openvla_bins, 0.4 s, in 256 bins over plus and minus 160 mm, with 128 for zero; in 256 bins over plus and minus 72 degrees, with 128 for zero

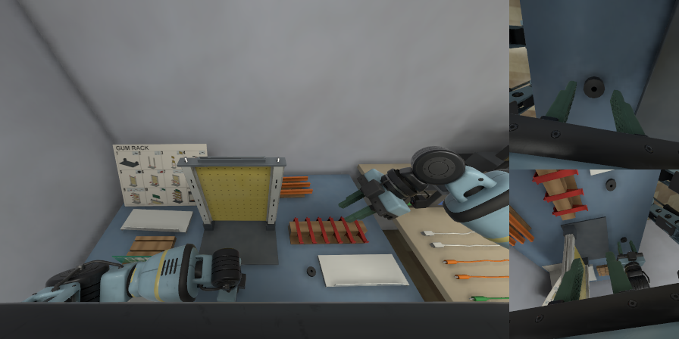R 256 116 469, -52 61 60, 3 72 -70, 34. L -71 392 562, 0 72 69, 10 -69 72, 50. Base. Head 0 43. Camera 708, 0 -73 -69

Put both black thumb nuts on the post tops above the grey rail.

128 128 128 128 128 128 78 128 138 137 128 129 128 115 128 128 128 128 128
